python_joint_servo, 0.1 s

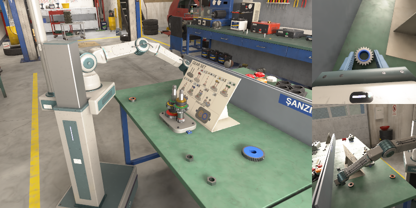R joints 43 80 -30 49 -21 45 -88, 373 -684 18, -40 -58 -71, -82 57 0, 54. Torso joints 599. Base. Camera -1168 -662 644, 89 17 -43, 18 -98 -2
arm.servo_j([0.742, 1.392, -0.521, 0.853, -0.359, 0.782, -1.528])
arm.gripper.move(0.054)
torso.move(0.599)
base.move(0.000, 0.000, 0.000)

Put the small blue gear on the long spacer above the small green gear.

arm.servo_j([0.741, 1.390, -0.521, 0.856, -0.360, 0.781, -1.528])
arm.gripper.move(0.036)
